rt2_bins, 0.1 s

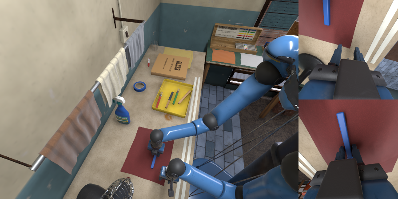R 522 41 855, 0 0 -100, 100 -3 0, 27. L 438 186 897, 17 0 -98, -98 3 -17, 40. Base. Camera 449 448 1845, 18 -64 -75, -97 -26 -1

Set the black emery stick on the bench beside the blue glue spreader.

0 128 128 129 128 128 128 182 128 128 128 128 128 128 146 128 128 128
